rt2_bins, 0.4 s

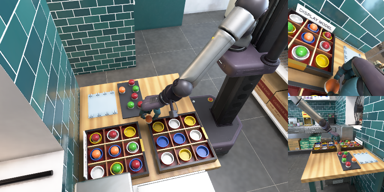R 573 333 91, 4 -1 -100, 97 -23 4, 16, tips 15 25 124, 15 68 125, 7 44 70, -10 41 62, -22 40 56. Base. Camera 659 815 831, -8 -64 -77, -99 13 0

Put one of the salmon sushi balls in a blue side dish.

0 100 181 119 127 127 154 222 128 128 128 128 128 128 128 128 128 128 128 128 128 128 128 128 128 128
